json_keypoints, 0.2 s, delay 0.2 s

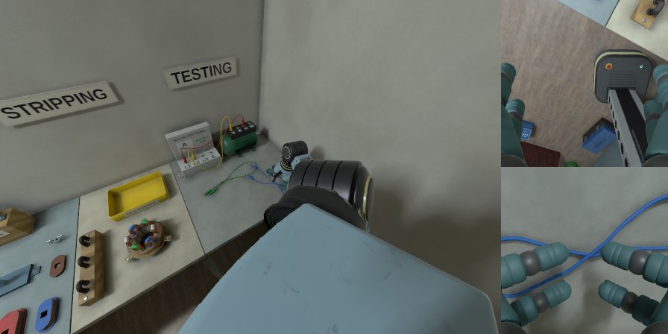R 230 -507 35, 14 1 -99, 96 -25 14, 22, tips 19 -19 109, 19 19 109, -19 19 109, -19 -19 110. L 474 309 291, 0 0 -100, 0 -100 0, 112, tips 19 66 131, 19 -66 131, -19 -66 131, -19 66 131. Base. Head -57 49. Camera 95 -65 663, 36 -55 -76, -84 -55 0
{"right": {"points": [212.3, -508.3, 154.0, 209.4, -501.6, 32.4, 249.8, -512.3, 38.2], "thumb": [18.6, -19.0, 109.0], "index": [18.6, 19.4, 109.2], "middle": [-18.6, 19.2, 109.3], "ring": [-18.6, -19.0, 109.6]}, "left": {"points": [474.3, 308.9, 411.1, 474.1, 242.9, 291.2, 474.0, 374.6, 291.0], "thumb": [18.6, 66.1, 131.0], "index": [18.6, -66.1, 131.0], "middle": [-18.6, -66.1, 131.0], "ring": [-18.6, 66.1, 131.0]}, "base": [0.0, 0.0, 0.000], "head": [-0.991, 0.858]}

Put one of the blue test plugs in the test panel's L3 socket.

{"right": {"points": [235.5, -504.1, 155.2, 228.5, -504.9, 33.5, 270.2, -500.6, 38.4], "thumb": [18.6, -19.6, 108.8], "index": [18.6, 19.8, 109.4], "middle": [-18.6, 19.6, 108.9], "ring": [-18.6, -19.3, 108.8]}, "left": {"points": [474.2, 309.0, 411.1, 474.0, 242.9, 291.2, 473.9, 374.6, 291.0]}, "base": [-0.1, -0.1, 0.000]}
